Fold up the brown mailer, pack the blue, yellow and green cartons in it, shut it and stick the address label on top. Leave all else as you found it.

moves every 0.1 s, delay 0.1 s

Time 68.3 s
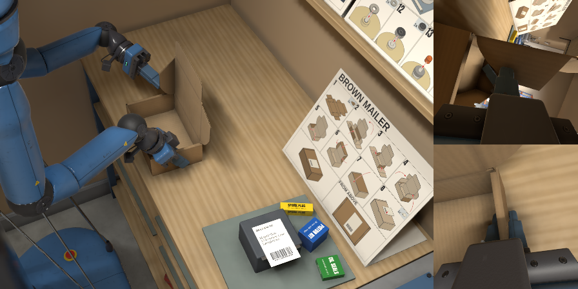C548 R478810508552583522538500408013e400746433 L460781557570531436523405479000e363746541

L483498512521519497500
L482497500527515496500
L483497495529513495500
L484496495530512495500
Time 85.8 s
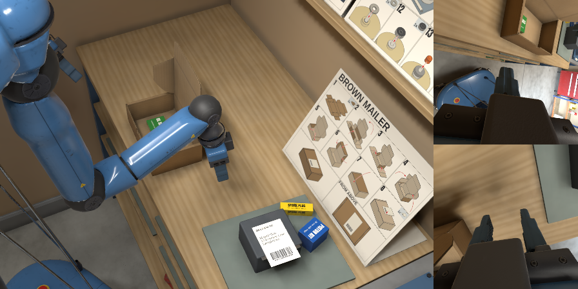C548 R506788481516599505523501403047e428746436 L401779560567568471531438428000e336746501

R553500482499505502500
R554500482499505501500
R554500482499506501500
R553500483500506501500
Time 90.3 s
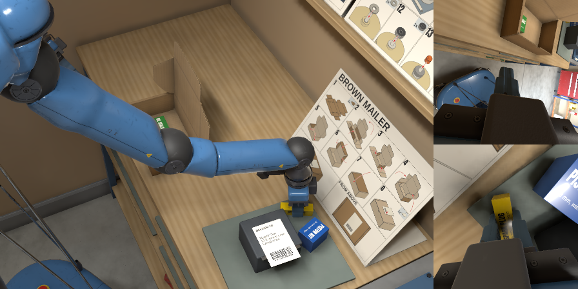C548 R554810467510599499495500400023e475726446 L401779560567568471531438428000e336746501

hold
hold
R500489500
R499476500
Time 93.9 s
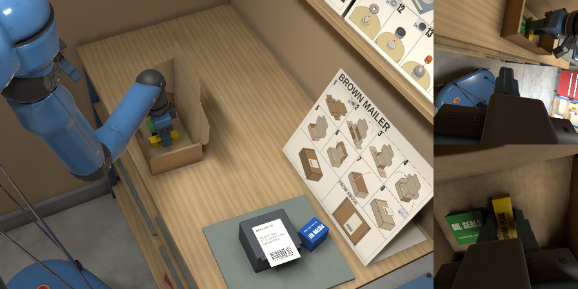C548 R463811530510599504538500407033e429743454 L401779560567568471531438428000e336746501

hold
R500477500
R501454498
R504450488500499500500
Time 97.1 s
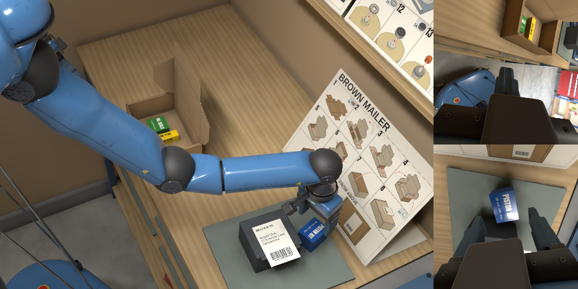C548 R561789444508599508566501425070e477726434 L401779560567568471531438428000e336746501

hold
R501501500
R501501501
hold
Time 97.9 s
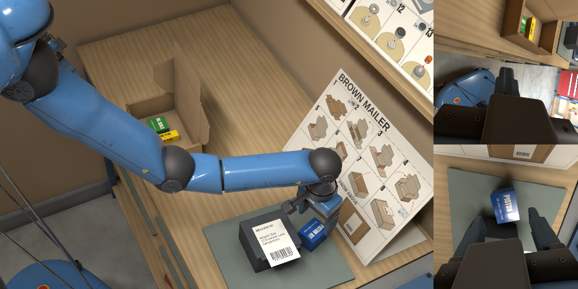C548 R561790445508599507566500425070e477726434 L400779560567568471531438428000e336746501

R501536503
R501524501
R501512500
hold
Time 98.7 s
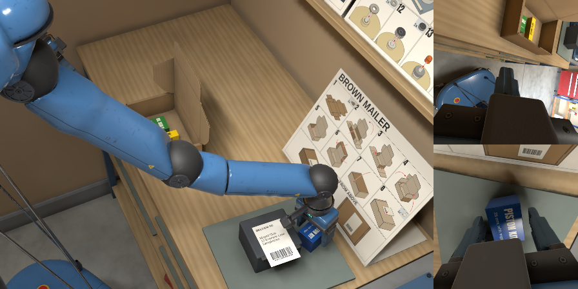C548 R561804446507599508568501426070e481723435 L400779560567568471531438428000e336746501

hold
R500500499500500500494
R499500499500500500494
R500499500500500500494
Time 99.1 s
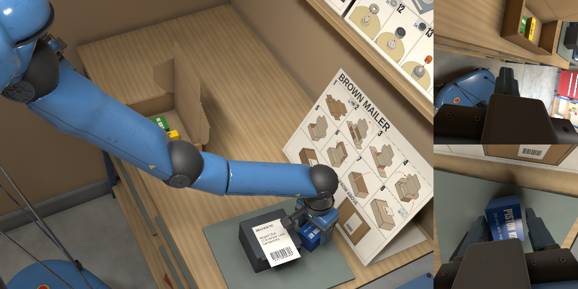C548 R562804445507599508568501426058e481723435 L401779560567568471531438428000e336746501

R500500500500500500494
R500500500500500500494
R500500500500500500494
R500499500500500500494
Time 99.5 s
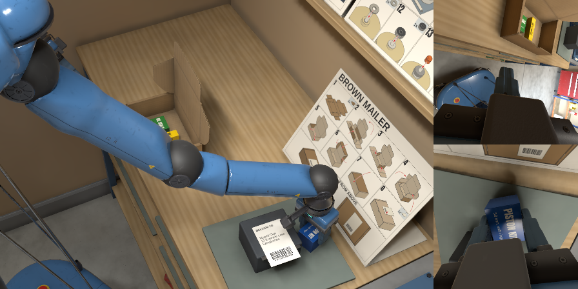C548 R561804445507599508568501426048e481723435 L401779560567568471531438428000e336746501

hold
hold
R500499500500500499494
hold
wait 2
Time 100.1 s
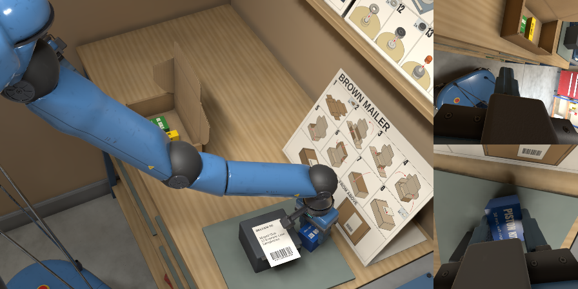C548 R561804445508599508568500426048e480723435 L401779560567568471531438428000e336746501

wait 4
R500488500
R500476500
R499462500
R497453501
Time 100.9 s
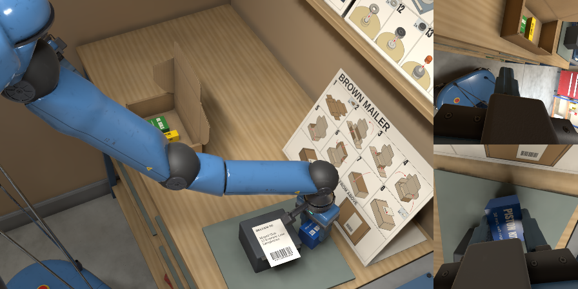C548 R562799445508599508568500426048e478725435 L401779560567568471531438428000e336746501

R490451505500501501500
R480457510500502501500
R468473517500503501500
R458487522500504501500
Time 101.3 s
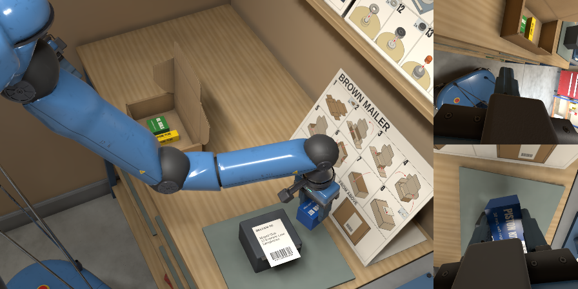C548 R557779448509599507566500425048e473729435 L401779559567568471531438428000e336746501

R453495524500504501500
R452499525500504500500
R453500525500504500500
R452500525500505501500
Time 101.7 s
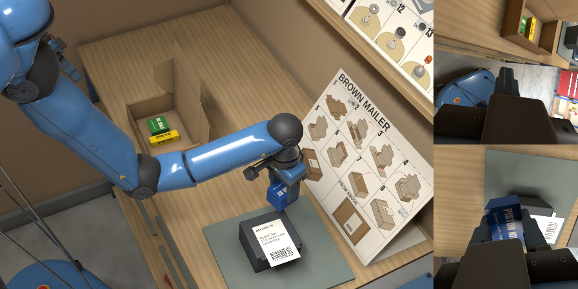C548 R536776459509599506561499421048e453740438 L401779560567568471531438428000e336746501

R453500525500505501500
R453500525500504501500
R453500525500504501500
R453500525501505501500
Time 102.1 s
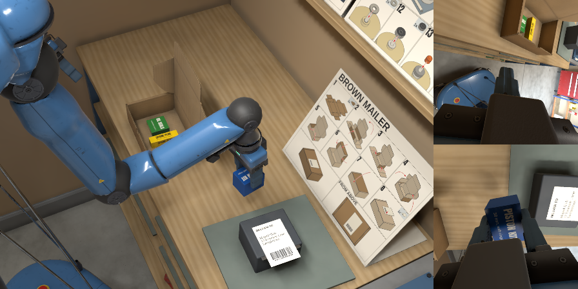C548 R518775469509599505556499417048e442743438 L401779560567568471531438428000e336746501

R453499525501505500500
R452499525500504500500
R453500525500504501500
R454501525500505501500
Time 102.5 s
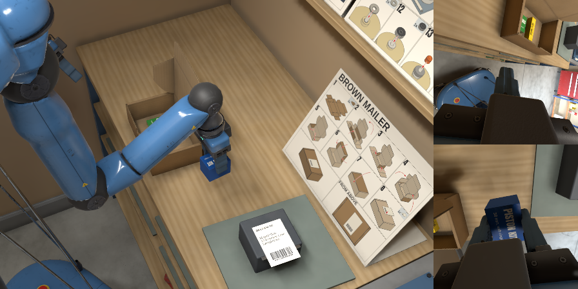C548 R497775480510599505550499413048e429746436 L401779560567568471531438428000e336746501

R456502529501505501500
R459503533501504501500
R467506539500503501500
R475510545500503501500
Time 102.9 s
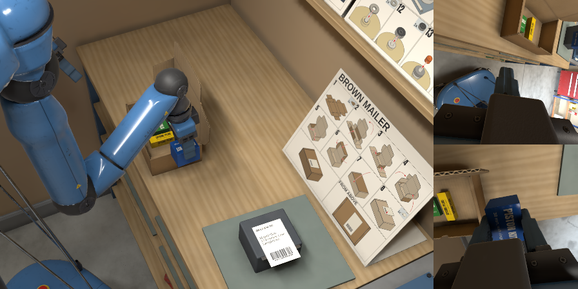C548 R478776492510599504544500410048e423746434 L401779560567568471531438428000e336746501

R481514548501503500500
R486518547501503500500
R489529539
R492539528501501501500
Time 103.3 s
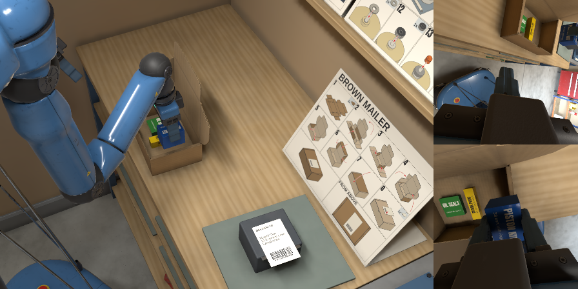C548 R470781512510599504539499408048e427745442 L401779560567568471531438428000e336746501

R496543515501501500500
R499542505
R499534500
R500524500501500500510
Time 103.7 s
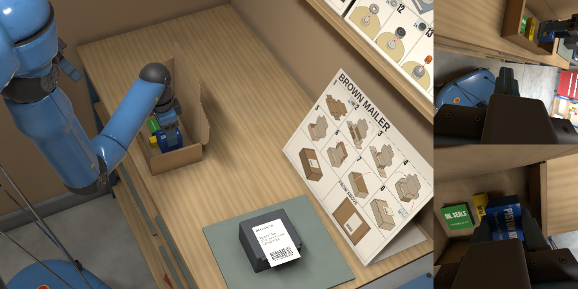C548 R468799519510599504538500408048e427745445 L401779560567568471531438428000e336746501

R500512500
hold
hold
R500500500
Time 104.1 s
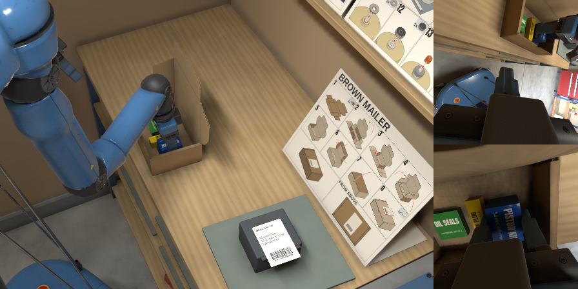C548 R467806519510599504538500408048e427745445 L401779560567568471531438428000e336746501

hold
hold
hold
R500476500
R500454500501501501479
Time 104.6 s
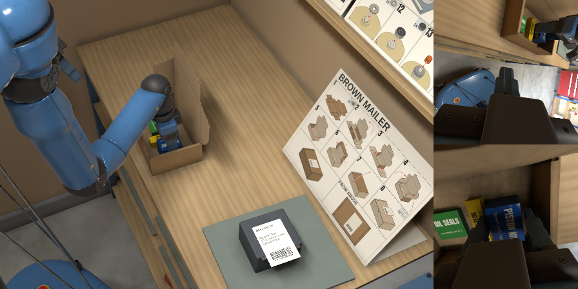C548 R467806519510599505538500408058e427745445 L401779560567568471531438428000e336746501

R501450497506505506500
R503457492512510512500
R506466488518514517500
R507473487522517520500
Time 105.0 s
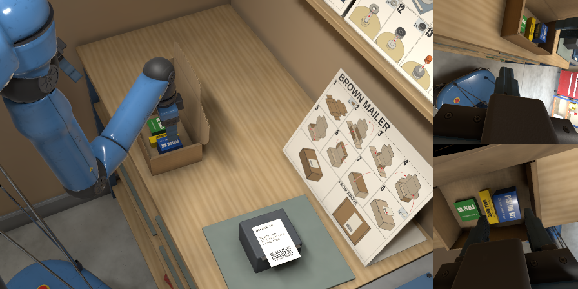C548 R468786518502599514530513406055e427745443 L400779560567568470531438428000e336746501

R508476487523518521500
R509475487523519521500 L503500499501500501528
R509474487524519522500 L520504498507500504500
R509474487524518522500 L537509497514501508500
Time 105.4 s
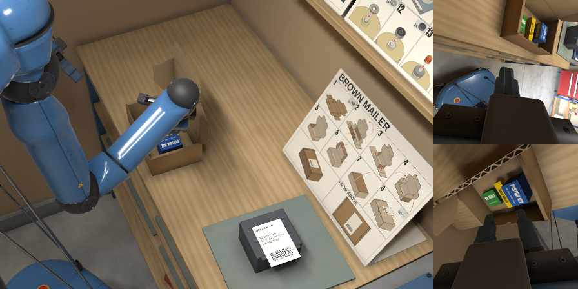C548 R472775512482586548496548413037e424746434 L401779559567569471532438428000e336746501

R511475488521517523500 L546510496518502509500
R514477491518516526500 L548509496518501509500
R516481497514513530500 L547509496518501509500
R517484502509509534500 L547509497518501509500
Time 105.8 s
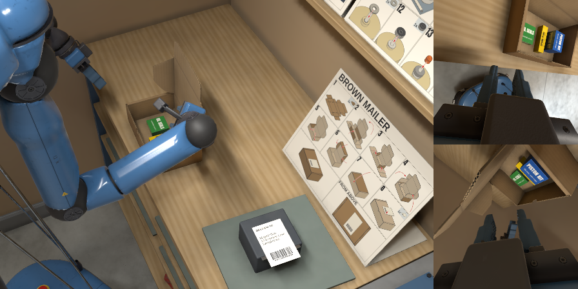C548 R476764507473557578455564437037e421746430 L419783558557581487537461415028e339746502

R517484504507507535500 L547509497518501509500
R518485504507507535500 L547510498518501508500
R518485503507507535500 L541519500515500504500
R518484504507506534500 L534528503511500499500
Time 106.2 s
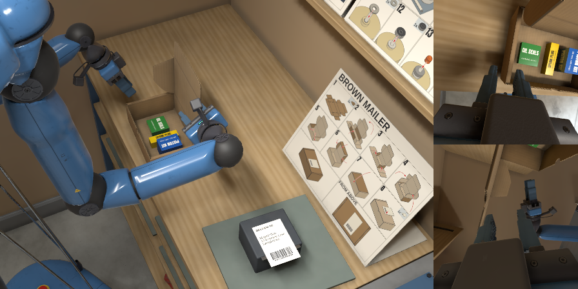C548 R484757509461528588421538452037e431746433 L440788556545589509538491408028e348745505

R511486513506505529500 L526534505508500494500
R504490523505505522500 L519535507506500491500
R496494525503503512500 L512529506503500492500
R492498521501501504464 L507520505502500494472
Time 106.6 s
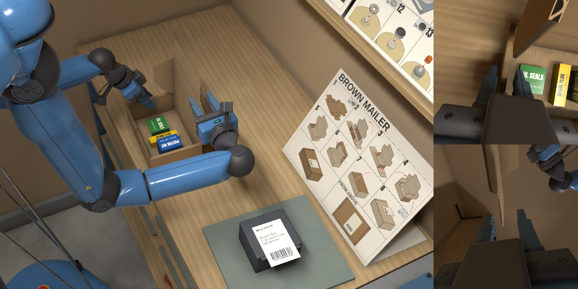C548 R489751514461502592408503461037e436745435 L452802558550584521538500407028e354743506

R494500512 L504510503
R498500504 L501503500
hold
hold
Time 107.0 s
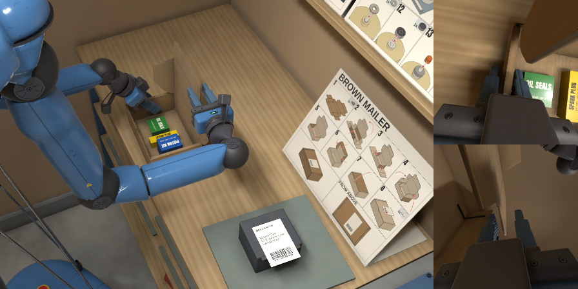C548 R487751520462500593407500462022e436745436 L454807559554581522538500407017e355743507

hold
R499500499501500497500
R495501498507500482500
R490502496513500467500
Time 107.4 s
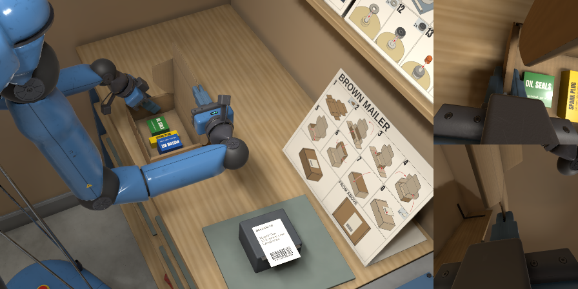C548 R487751520462500593407502462002e435745436 L454807559554581522538500407013e355743507

R488504495516500460500
R489507495517500458500
R491509496517500458500
R492510496517500458500
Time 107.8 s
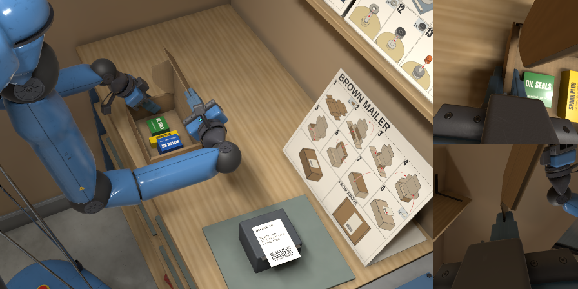C548 R482752518462500593424557469002e431746434 L454807559554581522538500408013e355743507

R493512497517500458500
R495513498517500458500
R498514499516500458500
R500514500516500458500
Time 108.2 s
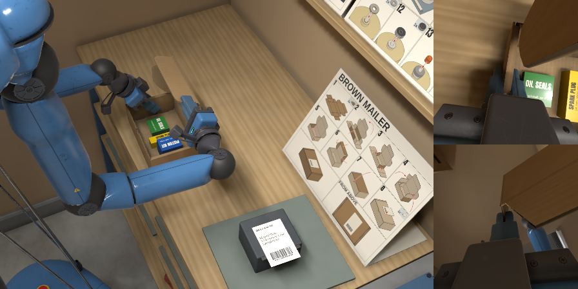C548 R479757517462499592473596490002e428746433 L454807559554581522538500408013e355743507

R502514500516501458500
R503514501516501459500
R505513502517501459500
R507512502515501461500
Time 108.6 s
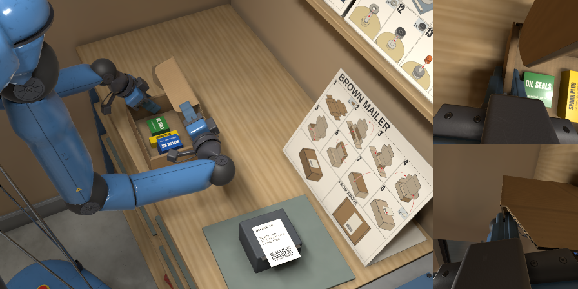C548 R480763517462500592535593515002e430746434 L454807559554581522538500408013e355743507

R505507502509501476500
R502502501502501494524
R498498499495501511500
R496494498489501524500
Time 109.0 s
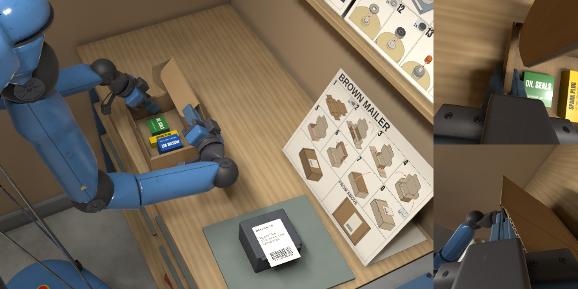C548 R481766518461500592565571527002e432745435 L454807559554581522538500408013e355743507

R496491498487501530500
R496491498487500531500
R497491499488500531500
R497491499488500529500
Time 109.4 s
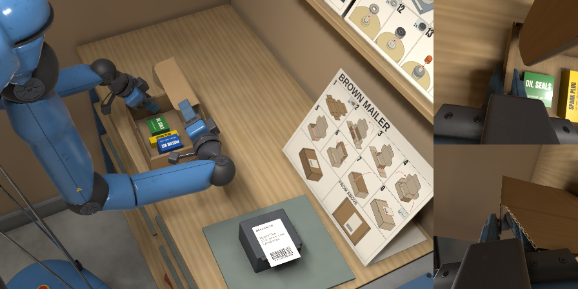C548 R480763517462500593531594512026e429746434 L454807559554581522538500408013e355743507

R498494499493500518500
R499497500498500506500
R500499500
hold
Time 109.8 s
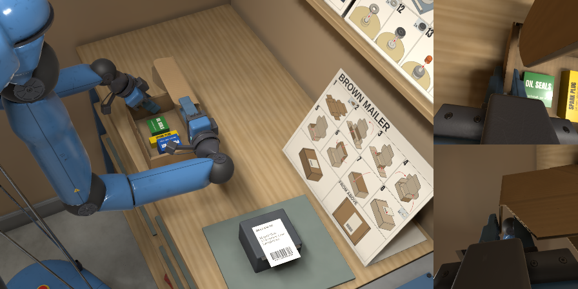C548 R479760517462500593503600501026e428746433 L454807559554581522538500408013e355743507

hold
hold
R508499481497500505500 L500500500
R516500462494500509474
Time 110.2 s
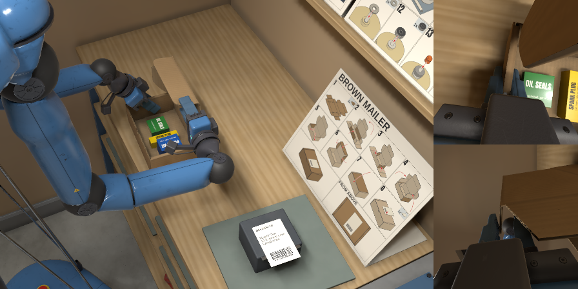C548 R479760516462500592502600501026e428746433 L454807559554581522538500408013e355743507

R519508456491500504500
R519518459489500497500
R523525469488499492500
R529528482488499491500
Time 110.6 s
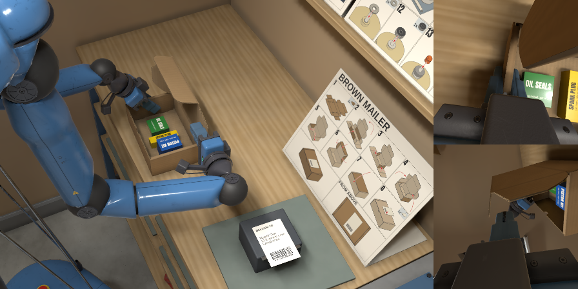C548 R489767496463515592502599485000e433745432 L454807559554581522538500408013e355743507

R533530498489499492500
R532528512491499494500
R518520527494500495500
R499511534
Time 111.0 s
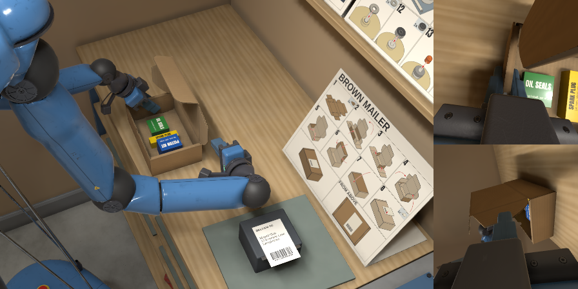C548 R501777499463529589510596473000e444743434 L454807559555581522538500407013e355743507

R482503520498502499500
R472499500499504499500
R468501491500506500500
R469506494500507500500
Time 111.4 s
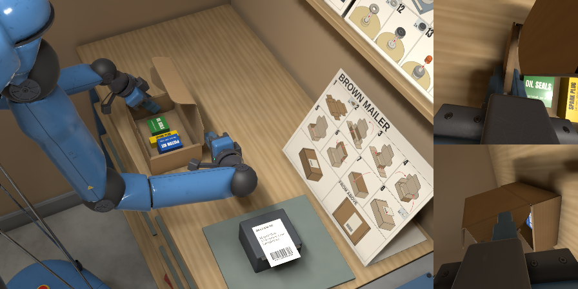C548 R493779505468531589511595471000e438744434 L454807559555581522537500407013e355743507

R473509503500512500500
R476508513501517500500
R480502522501520500500
R484496527500523501500
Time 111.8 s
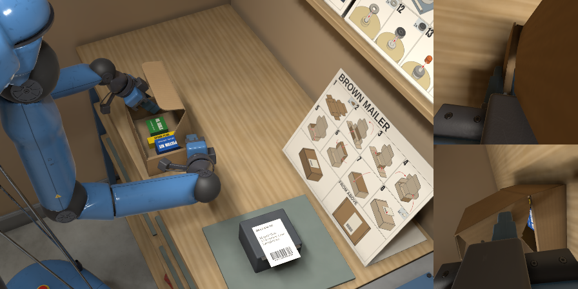C548 R483782507487531594505595469000e418746429 L454807559555581521536500407013e354743507

R490494530500523501500
R495495531501522500500
R502498534501520500500
R508500533500518501500
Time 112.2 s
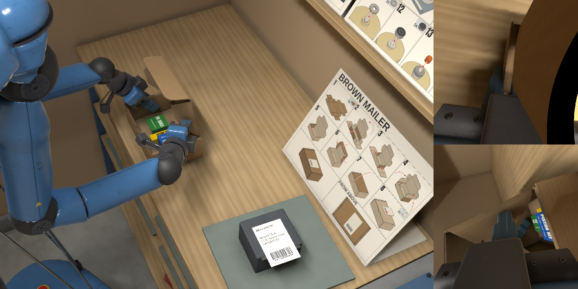C548 R480780519520531593494595469000e405745420 L454807560554581523540499408013e354743507

R508498521501511500500
R502498506501501500500
R495502485500489500500
R488502468500478500500
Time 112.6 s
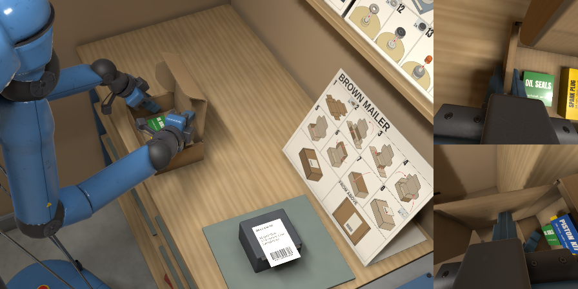C548 R482780525529531590490595470000e408745418 L454807560554581523539500408013e355743507

R494500462500473499500
R509500464500473499500
R516496468499474495540 L501500500500501500515
R511482477496478484540
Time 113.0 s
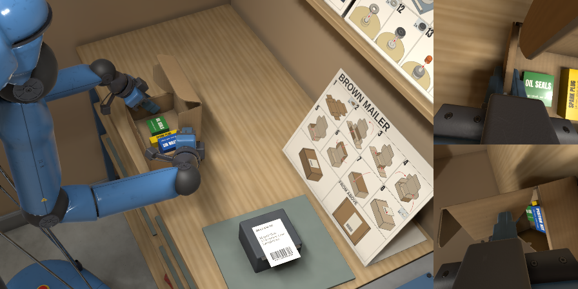C548 R482780509494531595504595469000e410746426 L454807559554581523538500408013e355743507

R503470486494483473540
R496465491493485468540
R494463493494486467540
R495463494494487467528
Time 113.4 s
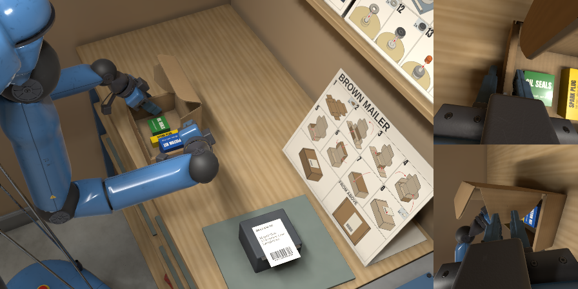C548 R483768503486544588549581467025e415746428 L454808559555581522538500407028e355743507

R498465496493487468500
R500471502492487469500
R501478509489487470500 L499495499499500501500
R501486516486487471500 L494479497494502503500
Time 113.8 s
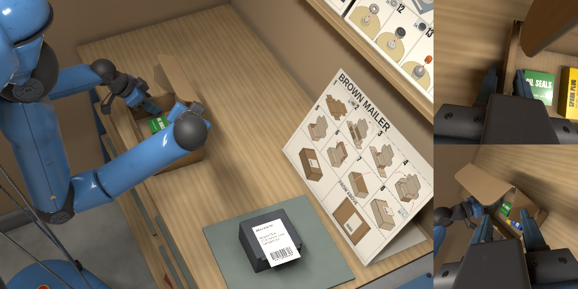C548 R482753504496562578589538474046e416746428 L454807559554581522538500407028e354743507

R502490521484488472500 L488466496489504505472
R503491523483488472500 L487462497486506507500
R503491523482488471500 L489468498483507508500
R504492524482489471500 L493482501478507510500
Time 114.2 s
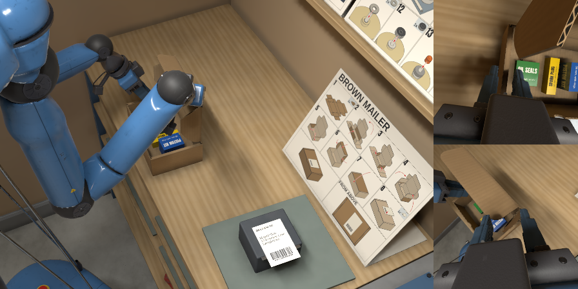C548 R483749512511577563599497486046e423746432 L450793557548587505532487406018e355743509

R504493525481489473500 L497494504475506511500
R501498529478488478500 L499497506474506512500
R498503534474489481500 L498497505477506510500
R495505537471490483500 L498497503487504506500
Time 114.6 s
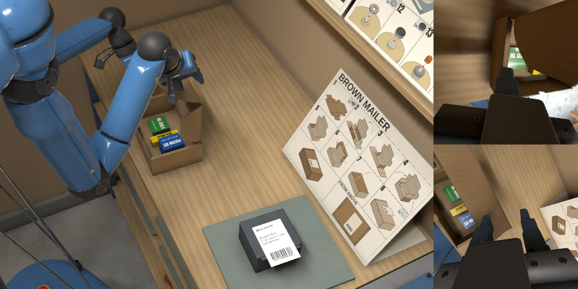C548 R484747524533585541591460511046e429745443 L448790559533589468528459413000e367735523

R493504533473492487500 L499498501496501502500
R495500517485496493500
R498499503 L499498499
hold
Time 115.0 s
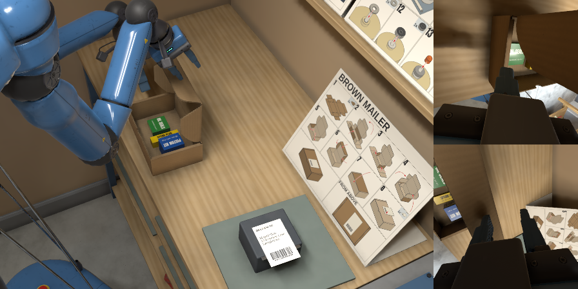C548 R482749536544588517582453533046e432740462 L448790560529587461528453416000e372731529

hold
R501500499
hold
L500501502
